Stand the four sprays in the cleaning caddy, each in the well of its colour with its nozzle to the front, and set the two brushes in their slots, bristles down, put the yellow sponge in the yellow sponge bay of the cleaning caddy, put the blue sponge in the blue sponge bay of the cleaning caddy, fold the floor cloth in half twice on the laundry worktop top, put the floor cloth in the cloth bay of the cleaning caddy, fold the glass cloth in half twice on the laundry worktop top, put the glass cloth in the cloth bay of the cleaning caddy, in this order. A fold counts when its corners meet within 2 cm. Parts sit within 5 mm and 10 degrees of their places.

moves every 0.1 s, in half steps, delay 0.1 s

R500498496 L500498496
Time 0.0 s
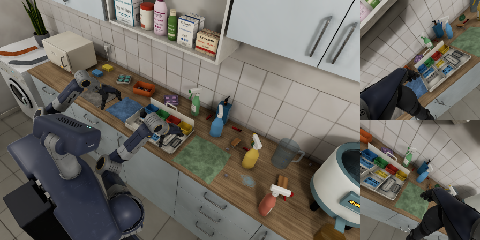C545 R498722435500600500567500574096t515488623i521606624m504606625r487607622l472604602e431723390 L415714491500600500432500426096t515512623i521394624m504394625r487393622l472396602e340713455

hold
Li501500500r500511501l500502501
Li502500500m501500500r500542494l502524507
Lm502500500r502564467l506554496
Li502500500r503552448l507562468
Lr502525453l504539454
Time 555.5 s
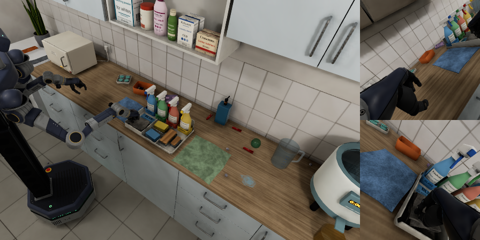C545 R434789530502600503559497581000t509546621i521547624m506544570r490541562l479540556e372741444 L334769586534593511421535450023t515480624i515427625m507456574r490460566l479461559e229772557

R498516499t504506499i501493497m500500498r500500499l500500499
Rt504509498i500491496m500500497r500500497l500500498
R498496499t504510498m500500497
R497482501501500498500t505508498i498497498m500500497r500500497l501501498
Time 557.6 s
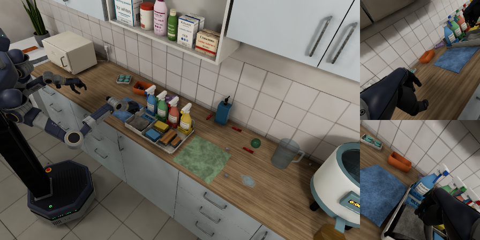C545 R436770533511598514558482579000t509548621i520545624m506543573r490540565l478539559e373738441 L334769586534593511421535450023t515480624i515427625m507456574r490460566l479461559e229772557

Rt503495501
Ri501506502
Rt503496501
Rt503497501i501504501l501500499
Rt503498501m500500499r500500499
Ri501504501m500501498r500500498l500501498
Rm500500498
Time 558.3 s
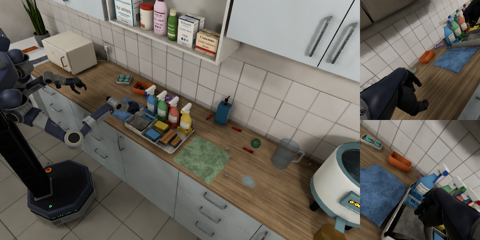C545 R436770533511598514558482579000t509546621i520544623m506543573r490540565l479539559e373738441 L334769586534593511421535450023t515480624i515427625m507456574r490460566l479461559e229772557

Rm500500498r500501498l500500498
Rt502499501i501505502m500500498
Rl501500499
Rr500500499
Rt502497501i501504502
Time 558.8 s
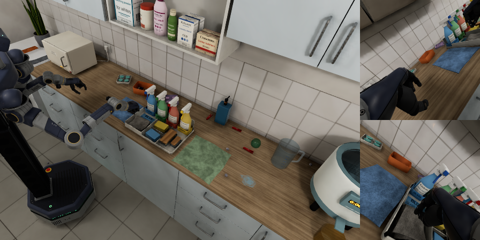C545 R436770533511598514558482579000t509547621i521546624m506544570r490541563l479540556e373738441 L334769586534593511421535450023t515480624i515427625m507456574r490460566l479461559e229772557

Rm500500501r500499500
Rr500500501l500500501
Rt502498501r500500501
hold
Ri500503501m500500499r500500499
Rr500500499l500500499
hold
hold
hold
Rl501500500
hold
hold
Rm500500501
Ri501503501
hold
hold
hold
hold
hold
hold
hold
hold
hold
hold
hold
Ri500503501
hold
hold
hold
hold
hold
hold
hold
hold
hold
hold
hold
Ri501503501
hold
hold
hold
hold
hold
hold
hold
hold
hold
Ri500503501
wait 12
R495504513499500502500t501497501i501504502r500500501l500500501 L513502500497498501500
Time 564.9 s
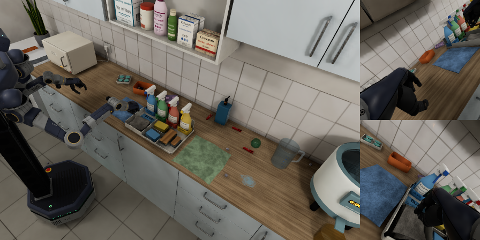C545 R436770533511598514558482579000t509546621i521546624m506544571r490541562l479540556e373738441 L334769586534593511421535450023t515480624i515427625m507456574r490460566l479461559e229772557

R491510529t501488502i500512504m500500501r500500502l500500502 L531506501495498502500
R487520547494502503500t500477502i499523504m500500503 L556512505490496502500
R480528564490504506500t502475501i498520501m500500503r500500502l500500502 L577516509484492501500
R473536581489506508500t502483500i497519500r500500502 L595518509478488502500
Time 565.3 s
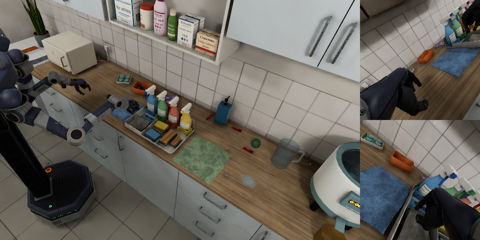C545 R434774541508599511559486579006t510531623i521562628m506544573r490541564l479540558e374737446 L344771587533594507422531446023t515480624i515427625m507456574r490460566l479461559e241777556

R468542587488506510500t503492500i497509498m500500501e511486587 L606522508474486502500
R465544576489504508500l500499501e504488579 L611522508470484500500
R466540557491504504500i498500499 L611524508469484499500
R472534537495502502500t501500501 L611526504470484498500
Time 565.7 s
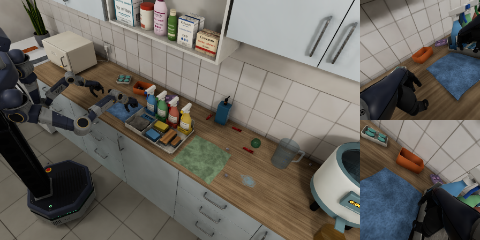C545 R427783558502600502563497578024t513519623i518574626m506544574r490541566l478539559e377735464 L368777588531594490428517433023t515480624i515427625m507456574r490460566l479461559e271781551

R478524520497500501500t501501501i498499500 L606530499472486497500
R487512507499500502500 L593534495478488495500
R495502502t501501500 L574536492482490495500
Rt501501500i499500499 L550532490488492496500
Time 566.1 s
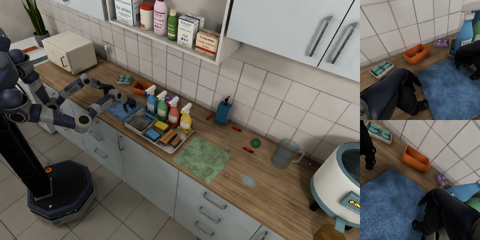C545 R424788562501600500563500577024t514520624i516574626m506544574r490541566l478539560e375736470 L388783587534591476434504425023t515480624i515427625m507456574r490460566l479461559e292776549

L528524490495494497500
Rt501500500 L511512492
hold
hold
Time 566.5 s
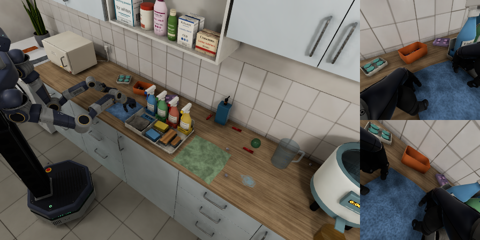C545 R424788562500600500563500577023t515520624i515574625m506544574r490541566l478539560e375736470 L397788585536589472437501422023t515480624i515427625m507456574r490460566l479461559e295774548

L496500500
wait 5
L497498501
hold
hold
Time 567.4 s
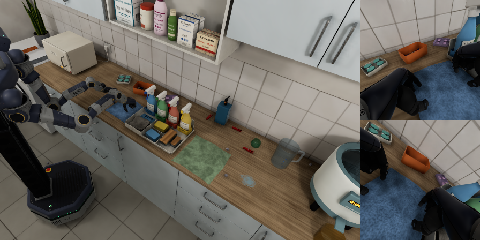C545 R424788562500600500563500578023t515520624i515574625m506544574r490541566l478539560e375736470 L396788585536589472437501422023t515480624i515427625m507456574r490460566l479461559e295774548

hold
R497506496 L499506497498500499500
R496514495503500499500 L499514497
R497518496 L499518497498500499500
R496520498 L497520496
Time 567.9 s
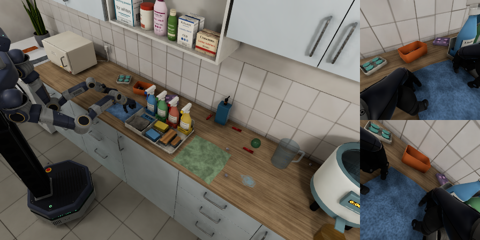C545 R424790562501600501563499578023t515520624i515574625m506544574r490541566l478539560e375737469 L396790585537588471437501422023t515480624i515427625m507456574r490460566l479461559e294775548

R496520498 L496520498
R498516499 L498516499
R498512499 L498512499
R497512501 L498512499
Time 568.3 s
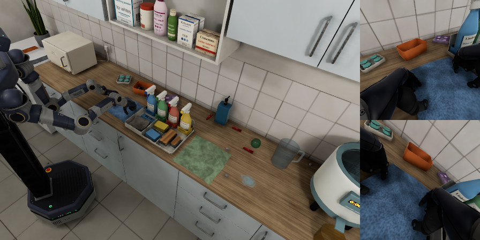C545 R424794562501600501563499578023t515520624i515574625m506544574r490541566l478539560e374739469 L396794584537588471437500422023t515480624i515427625m507456574r490460566l479461559e292775548

R498510499 L498512499
R498508499 L498508499
Rt500503500i500498500
R498508499t501507499i501493499m500500498r500500498l501501498
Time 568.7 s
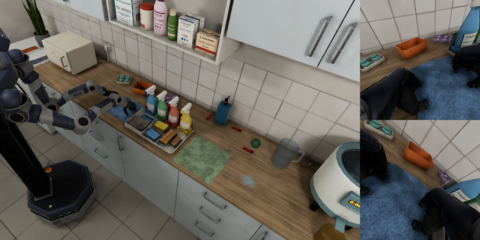C545 R424796562501600501563499578023t515520624i515573625m506544574r490541566l478539560e373740470 L396796584537588471437501422023t516479624i515427625m507456574r490460566l479461559e292776549

Rt501510499i501490499m500500497r500500497 L500506500
Rm500500497l501501497 Lt499501501
Rt501506500i500496500m500500497r500500497
Rt501508499i501494499m500500497r500500497l500500498 Lt499495500i500505500
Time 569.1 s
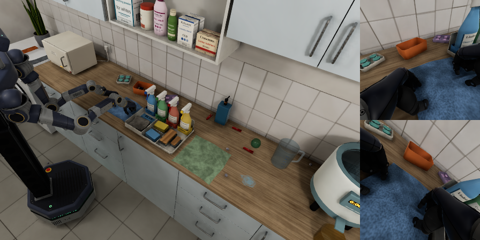C545 R423796562501600501563499578012t515527623i516565624m506543571r490541563l479540557e373740470 L396796584537588471437501422023t516480624i515427625m507456574r490460566l479461559e292776549

Rt501509498i501492498m500500497l500500498
Rt501510498i501491498m500500497r500500497l500500498 Lt499494500i500505500
Rt500507499m500500497l501501498 Lt499495500i500506500
Rt500505499i500496499m500500497r500501497l500501498 Lt499495500
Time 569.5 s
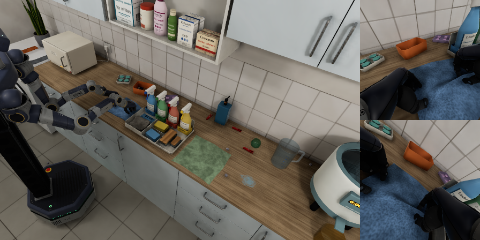C545 R424796562501600501563499578000t516536622i517558623m506543567r490541560l479540555e373740470 L396796584537588470437500422017t516476625i515431626m507456574r490460566l479461559e292776549

Rt500505499i500496499m500500497l500501498 Lt499494500i500506500
Ri500496499m500501498r500501498l500500498 Lt498494500i500506500
Rm500501498r500501498l500501498 Lt498494500i500507500
Rt501505499i501496499m500501499 Lt498493499i501507499
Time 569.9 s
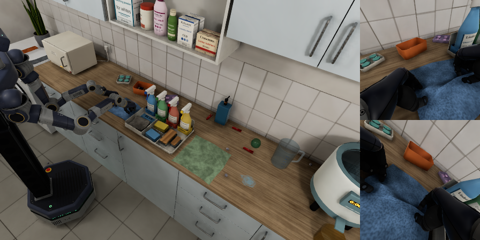C545 R423796562501600501563499578000t516537622i516556623m506544564r490542557l479541552e373740470 L396796584537588471437501422010t517472625i515436626m507456574r490460566l479461559e292776549

Ri501495499m500501499r499501499 Lt498493499i501508499
Rt501506499 Lt498493499i501507499
Lt498494499
Ri500494498 Lt498498499i500506500
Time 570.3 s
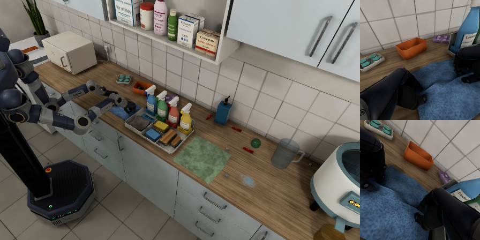C545 R424796562501600501563499578000t516538622i517556623m507545563r490542556l478542551e373740470 L396796584537588471437501422003t517468625i516443626m507456574r490460566l479461559e292776549

Rt500507498 Li500505500
Lt499492498i501506498
Ri501494498 Lt500485496i502511495m500500497r500500497l500500498
Lt500482495i502514494
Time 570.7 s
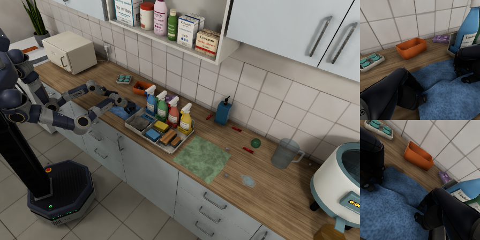C545 R423796562501600501563499578000t515538622i516556623m507545563r490542556l478542551e373740470 L397796584537588471437501422001t516467625i516446626m507456574r490460566l479461559e292776549

Li502513495m500500497r500500497l501500497
Lm500500497r500500497
Lm500500497r500500497l501499498
Lm500500497r500500497l500500498
Lm500500497r500500497l500500498
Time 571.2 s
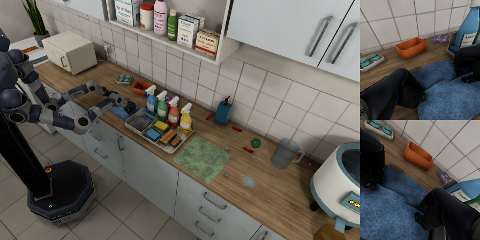C545 R423796562501600501563499578000t515538622i516556623m507545563r490542556l478542551e373740470 L397796584537588471437501422000t516464624i516446626m507456569r490460561l479460556e292776549

Lm500500497l500500498
Lm500500497r500499497l500499498
Lm500500497l500499498
Lt500489496i502510496m500500499r500499499l500500499
Lt499499499i500499499m500500502r500500503l501501502
Lt499512500i499485500m500501505r499498505l501501506
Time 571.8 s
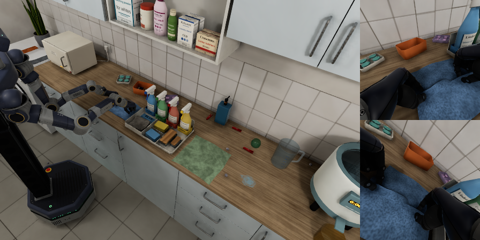C545 R423796562501600501563499578000t515538622i516556623m507545563r490542556l478542551e373740470 L397796584537588471437501422000t516464624i516446626m507456564r490459557l479460552e292776549

Lt499516500i499482500m500500509r500501507l500501506
Lt499517501i499481500
Lt498515500i499485499r500502503
Lt498511500i499489499r500500502l500500501
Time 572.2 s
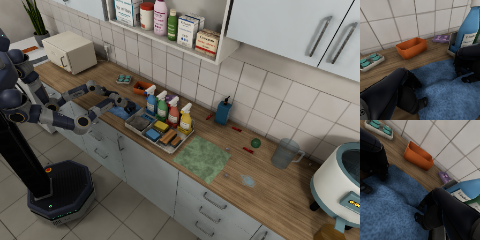C545 R423796562501600501563499578000t515538622i516556623m507545563r490542556l478542551e373740470 L396796584537588471437501422019t517477624i516429625m507456573r490460564l479461558e292776549

Lt497509500
hold
Lt498497500i500500501
Lt499490499i500507500m500500498r500500498l501500498
Lt499485498i501513499m500500497r500500497
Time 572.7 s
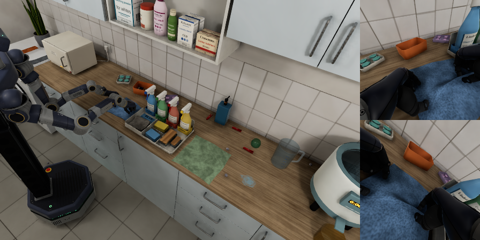C545 R423796562501600501563499578000t515538622i516556623m507545563r490542556l478542551e373740470 L396796584537588471437501422026t517481624i515423624m507456574r490460566l478461559e292776549

Ll501500497
Lt500490498i501509499m500500497r500500497
Lt499497500i500503500m500500497r500500497l501500498
Lt499501501i499499501m500500497l500500498
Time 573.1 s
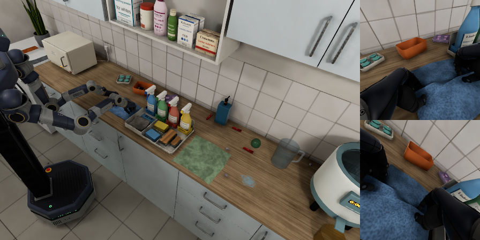C545 R423796562501600501563499578000t515538622i516556623m507545563r490542556l478542551e373740470 L396796584537588471437501422006t517467622i516434623m507456571r490460563l479461556e292776549

Li499497501m500500497r500500497l500500498
L498500499t499503501r499499498l500499499
L498492499t499503501m499500500r499498500l500499500
L496486498i500497501m500500502r500499502l500499501
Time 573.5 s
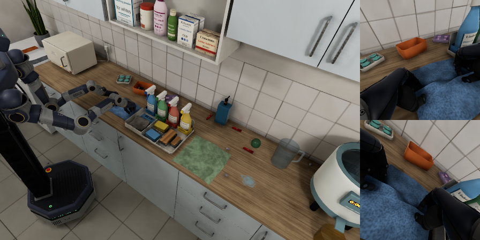C545 R423796562501600501563499578000t515538622i516556623m507545563r490542556l478542551e373740470 L396796584537588471437501422006t516466623i516435624m507456567r490460560l479461554e292776549

L496486495t499502501m500500503l500500502
L493490492t499511501i499494501m500500506r500501505l500501504
L491496491r500501505l500501504
L493504492m500501504r500501503l500501503
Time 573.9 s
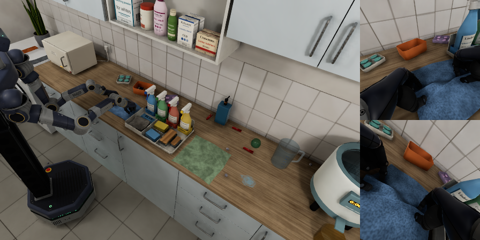C545 R424796562501600501563499578000t515538622i516556623m507545563r490542556l478542551e373740470 L395794583537588471437500422012t515471624i516431625m507456570r490459562l479460556e292776548

L496510495i500499500m500500502r500500502
L498512499
L500512500
L498510499
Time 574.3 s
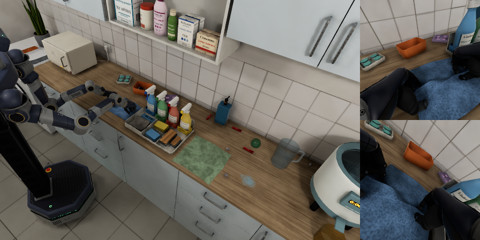C545 R423796562501600501563499578000t515538622i516556623m507545563r490542556l478542551e373740470 L395795582537588471437501422022t515479624i515427626m506457574r490460566l478461559e290776548

hold
Lt500501500
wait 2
Lt500496501i500505500
hold
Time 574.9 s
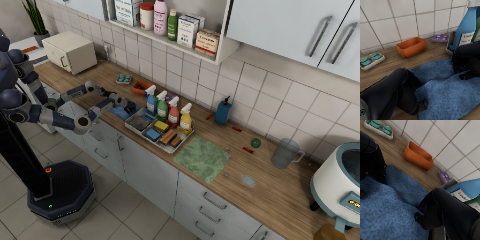C545 R423796562501600501563499578000t515538622i516556623m507545563r490542556l478542551e373740470 L395796582537588471437501422022t515479624i515427625m506456574r490460566l478461559e290776548

Li500505500
Lt499494500i500505500
Lt499493499i500505500
Lt499493499i500506500
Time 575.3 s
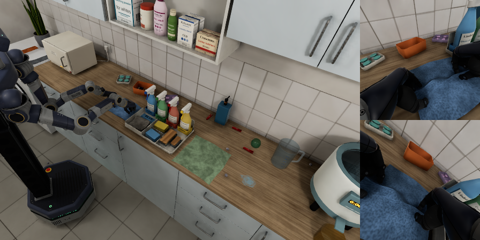C545 R423796562501600501563499578000t515538622i516556623m507545563r490542556l478542551e373740470 L395796582537588471437501422016t516475625i516432626m506456574r490460566l478461559e290776548

L499506502t499494500i500506500
Lt498495500i500506500
Lt498496500i500507500
Lt498494499i500507499
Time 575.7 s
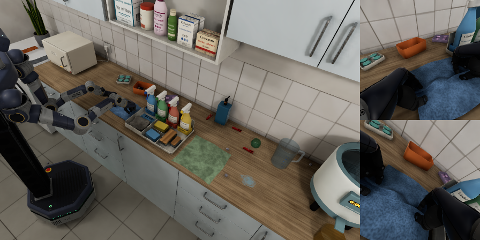C545 R423796562501600501563499578000t515538622i516556623m507545563r490542556l478542551e373740470 L395796582537588471437501422008t517470625i516437626m506456574r490460566l478461559e290776548

Lt498493499i500508499
Li500504499
Lt499496499i501505499
Lt499491497i502511497m500500499r500500499l501500499
Lt500486496i503516495m500500497r500500497l501500497
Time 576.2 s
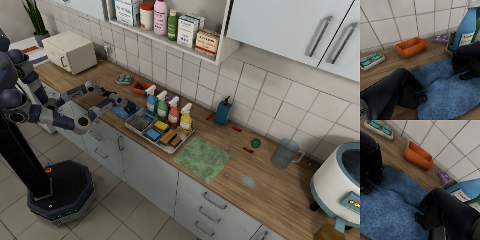C545 R423796562501600501563499578000t515538622i516556623m507545563r490542556l478542551e373740470 L395796582537588471437501422005t517468625i515440626m506456574r490460566l478461559e290776548

Lt500485495i503517494
Lm500500497r500500497
Lm500500497r500500497l501499497
Lm500500497r500500497
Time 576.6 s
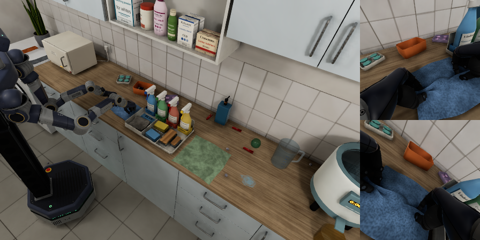C545 R423796562501600501563499578000t515538622i516556623m507545563r490542556l478542551e373740470 L395796582537588471437501422000t519463624i517443626m506456571r490460563l479461556e290776548

Lm500500497r500500497
Lm500500497r500500497l500500498
Lm500500497l500500498
Lm500500497r500499497
R499498497 L498500499m500500497l500499499
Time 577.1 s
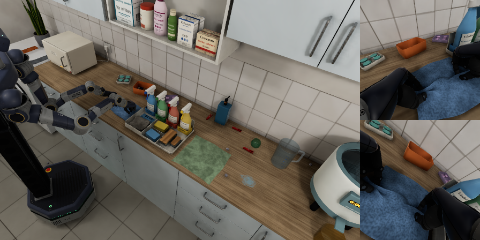C545 R423796562501600501563499578000t515538622i516556623m507545563r490542556l478542551e373740470 L395796582537588471437501422000t519463624i517443626m506456566r491460559l479460553e290776548

R496484498 L499484497
R495466497i501493498e510482494 L498466495m500499498r499499499l500499499e516494490
R493448496 L497448494l500499499
R489438492t501507498 L491440491r499499499
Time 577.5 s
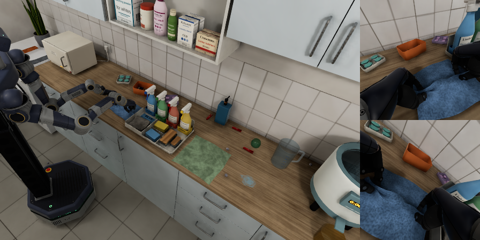C545 R423791562501600501563499577000t515538623i516556623m507545562r490542556l478542551e374738469 L395791582537588471437500422000t519463624i517443626m507455563r490459557l479459551e291776548

R483436484 L484438483r500498499
R474440473t501508498i501493498 L475440471500498500500
R460446459 L461446457
R453454448499498502500e503494443 L452452445
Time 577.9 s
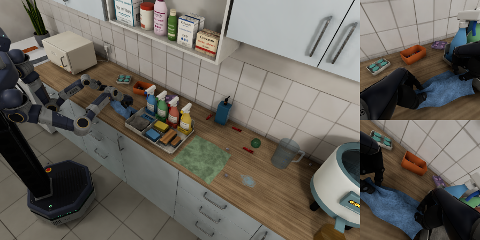C545 R419778557501600501563498577000t515538623i516556624m507545562r490542556l478542551e376735463 L391778577537588471438501422000t519463624i517443626m507455563r490457556l478458551e293775546

R448456444t501509497i501492497 L446454443500498500500
R446458443500498500500 L446458440
R445464442497496501500 L446464440
R444472439e492500446 L445472437496498503500
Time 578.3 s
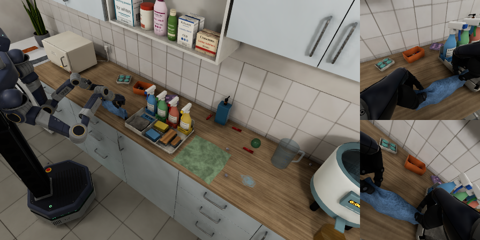C545 R409769547501600502562498578000t515538623i516556624m507545562r490542556l478542551e376735450 L381769566538588472439501421000t518463624i517444626m507455563r490457556l478458551e288777544

R442484438495498504500e488502446 L441484435495498504500
R443494436495498506500e484506449 L442494434495498504500
R440500437493496505500e479510449 L440498433495498504500
R440502437493496505500e477510449 L440500433493500505500
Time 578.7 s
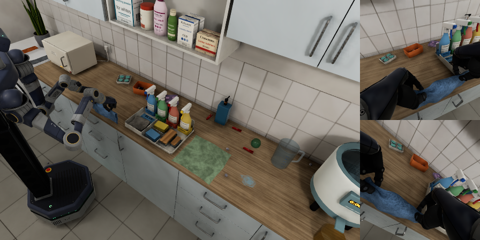C545 R395765531499600499561502579000t515538623i516555624m507545562r490542556l478542551e373736438 L367765550537588470441498419000t518463624i517444626m507455563r490457556l478458551e281778544

R442502438493498505500e474510450 L442502434493500505500
R446504443495498506500e473510457 L448502439495498504500
R458504455495498504500 L459502454496498503500
R472502472496498503500 L473502470496500503500
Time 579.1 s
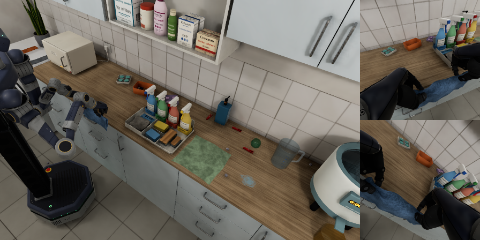C545 R384766518496600495559507580000t515538623i516555624m507545562r490542556l478542551e367739427 L355765536535588467442493419000t518463624i517444625m507455563r490457556l478458551e275780545

R488500489 L487500486
R496506500497500501500 L496506498
R499520502496500503500 L499520502496500503500
R499538502495500504500 L498538504495500504500
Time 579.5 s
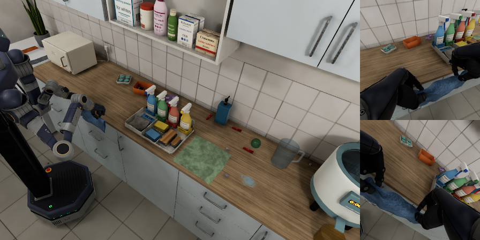C545 R381766515495600493559508580000t515538623i516555624m507545562r490543556l478542551e365739424 L353766533534588466442491419000t518463624i517444625m507455563r490457556l478458551e273780546

R499552502493500505500 L496552503493500505500
R496560503491500504500e495516506 L499560502491500504500
R498562504493500505500e495514506 L500562504493500505500
R503560508493500505500 L503560508493500505500
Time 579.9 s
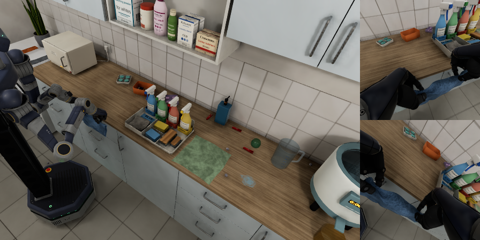C545 R381779515491599488558515580000t515538623i516555624m507545562r490543556l478542551e363743425 L353778533530587461443484420000t517464624i517444625m507455563r490457556l478458551e267781551

R512554520493500505500 L510554519493500505500
R521544533494500503500 L519544533493500505500
R529528544495500502500 L529528544494500503500
R535516550496500503500 L534516552
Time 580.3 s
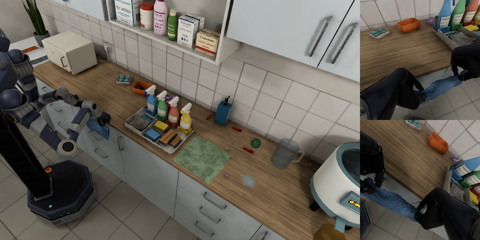C545 R384789519487598483558521579000t515538623i516555624m507545562r490542556l478542551e365746431 L356789537527586457443478421000t517464624i517445625m507455563r490457556l478458551e262781555

R538508553 L535510554497500501500
R537506555499500502500e528482558 L537506555497500501500
R537504555497500501500 L538504556497500501500
R540500557 L539502559499500502500
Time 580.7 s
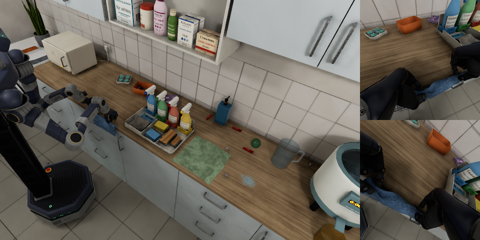C545 R394793532485597480557525578000t515538623i516555624m507545562r490543556l478542551e371743443 L365792550525585454443475422000t517464624i517445625m507455563r490457556l478458551e267781551

R541500560498500499500 L539500559499500502500
R540502557497500501500 L537500558497500501500
R539500554 L536502557497500501500e558486483
R538500553499500502500 L537500555499498502500e561482487
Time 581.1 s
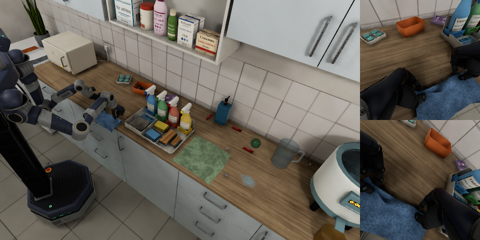C545 R403793545484596478556528578000t515538623i516555624m507545562r490542556l478542551e375739459 L374792563524585452443472422000t517464624i517445625m507455563r490457556l478458551e279780547

R537498551497500501500 L536500553497498501500
R534498547 L532500551497500501500
R528498542500502500500 L525500542499500502500
R519500528 L516498529
